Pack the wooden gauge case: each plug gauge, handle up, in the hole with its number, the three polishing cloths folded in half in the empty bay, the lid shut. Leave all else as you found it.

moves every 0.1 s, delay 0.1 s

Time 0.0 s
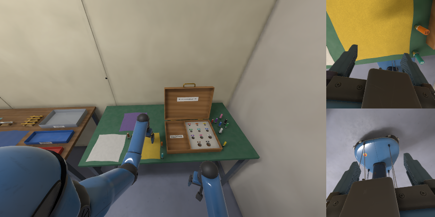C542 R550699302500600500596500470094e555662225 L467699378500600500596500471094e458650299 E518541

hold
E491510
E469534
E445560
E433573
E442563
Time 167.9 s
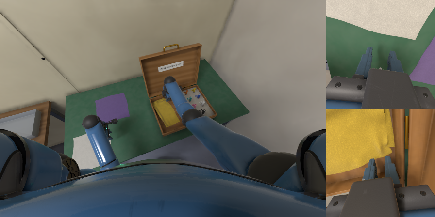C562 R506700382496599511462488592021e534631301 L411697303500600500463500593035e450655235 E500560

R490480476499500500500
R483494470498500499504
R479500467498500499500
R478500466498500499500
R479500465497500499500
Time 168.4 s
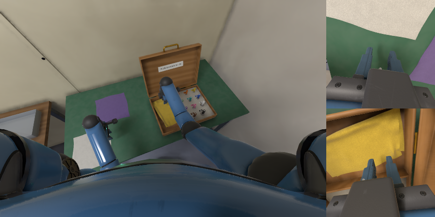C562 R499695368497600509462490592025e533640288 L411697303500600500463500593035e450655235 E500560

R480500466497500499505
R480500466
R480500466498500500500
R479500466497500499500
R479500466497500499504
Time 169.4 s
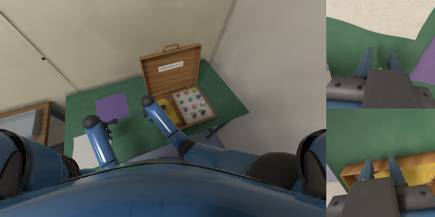C562 R477695331500600502463498593034e529647270 L411697303500600500463500593035e450655235 E500560

R492500487499499500503
R496500494
hold
hold
hold
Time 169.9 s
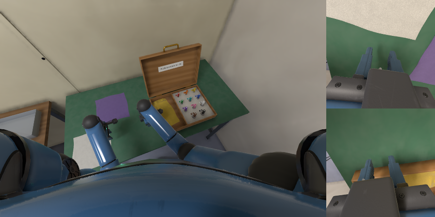C562 R474695326500600501462499592037e529647269 L411697303500600500463500593035e450655235 E500560

hold
hold
B500502503
B498510514
B496520528
B494529540
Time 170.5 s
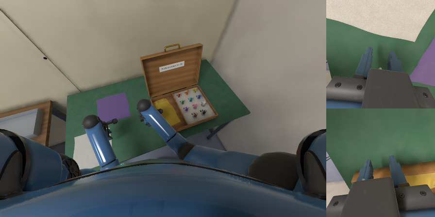C562 R473695326500600500462499592037e524647268 L410697303499600500463500593035e446655234 E500560

B493535551
B491540558
B490542561
R501499498 B491542559
B492538555
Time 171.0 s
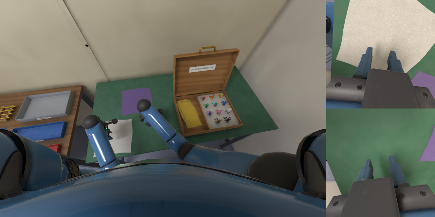C562 R475695326500600501462500592037e526647269 L411697303500600500463500593035e448655233 E500560

B493532547
B495523535
B497514521
hold
hold
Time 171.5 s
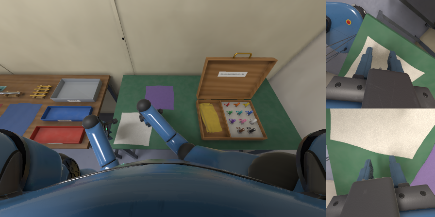C562 R475695327501600501462500592037e531647269 L412697303501600500463500593035e452655236 E500560

hold
hold
hold
hold
hold
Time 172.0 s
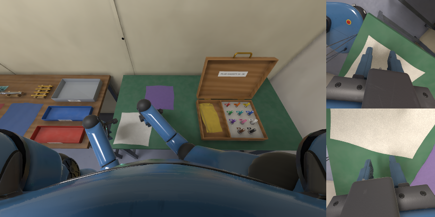C562 R474695326500600501462499592037e529647269 L411697303500600500463500593035e450655235 E500560

hold
hold
hold
R500501500500502500500 L502501503500502500503
R498503499500504500503 L503503507500504500504
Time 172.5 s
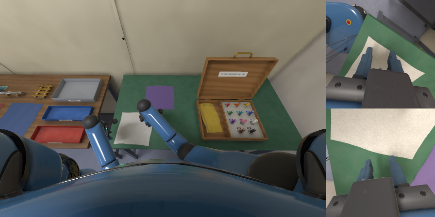C562 R474695326500600501462499593037e528647269 L411697303500600500463500593035e449655235 E500560

R497506499500507500500 L505504512500506500500
R497508499500509500505 L507505516500508500506
R497509499500511500500 L510506519500510500500
R497510499500512500503 L511507521500511500503
R497511499500513500500 L511507522500511500500
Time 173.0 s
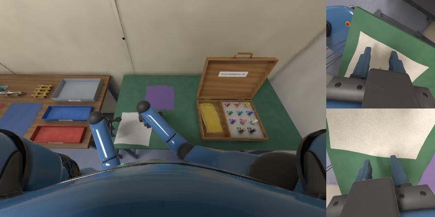C562 R472699326500600501480500598045e528647269 L416700313500600500480500598044e446655240 E500560

R497511499500513500500 L511508522501511500500
R496511499500513501500 L511508522501511500500
R497511499500513501503 L511508522500511500504
R498513498500510500500 L510510521500511500500
R498515499500506500500 L509512518500510499500
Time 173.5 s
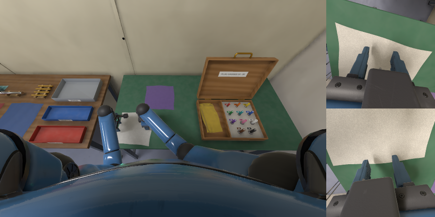C562 R471705325500600500502500600048e528647269 L421705324499600500499500600048e444655249 E500560

R499516499 L506516511501506499500
R499515500 L502517504501502500500
R500512500 L500514500
R500507499 L500510499
R500503499
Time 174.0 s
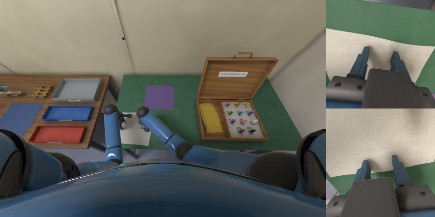C562 R471713325500600500506500600048e527647269 L423713328500600500506500600048e444655251 E500560

R500501500
L500500500
hold
hold
hold
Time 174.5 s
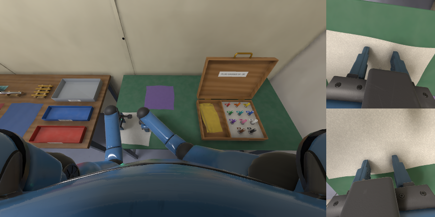C562 R470714325500600500506500600048e527647269 L423714328500600500506500600048e444655251 E500560

hold
R500499500
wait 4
R500501499 L500501500
R500503499
R500503500 L500501500
R500503500 L500501500
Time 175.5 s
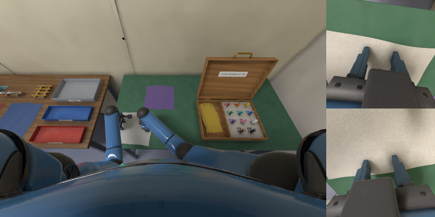C562 R470714325500600500506500600048e527647269 L423714328500600500506500600048e444655251 E500560

L500501500
L500502500
R500502500
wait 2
R500502500500500500490 L500502500500500500490
R500503500500500500490 L500502500500500500490
R500503500500500500490 L500502500500500500490
R500502500
